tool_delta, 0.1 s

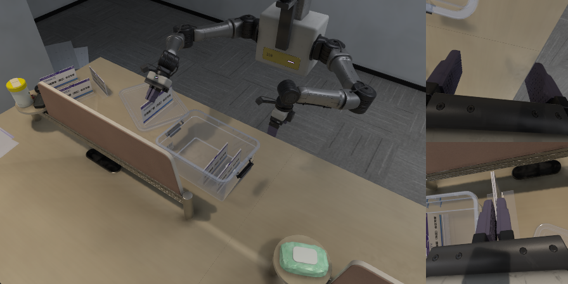R -256 884 1112, -43 64 -63, -83 0 56, 5. L 273 948 1012, -9 100 -2, 55 7 83, 94. Base. Camera 1940, 0 72 70, 100 -1 0

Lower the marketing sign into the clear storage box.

R501500500500500500496 L500499500 B502562493
